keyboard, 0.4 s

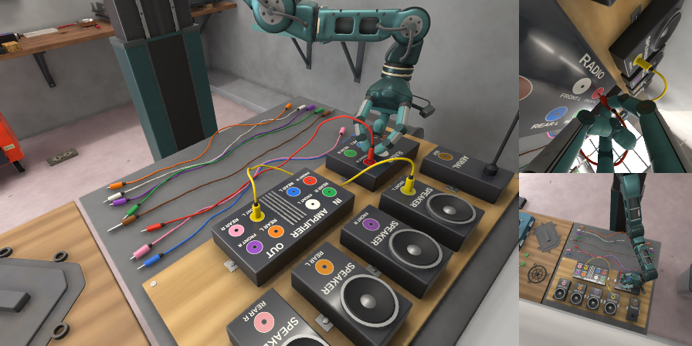R 207 354 517, -40 64 -66, -29 -77 -57, 20, tips 0 30 105, 11 6 151, -10 6 151. Base. Camera 436, -5 61 79, 100 8 0

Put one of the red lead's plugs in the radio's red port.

> f9 x15
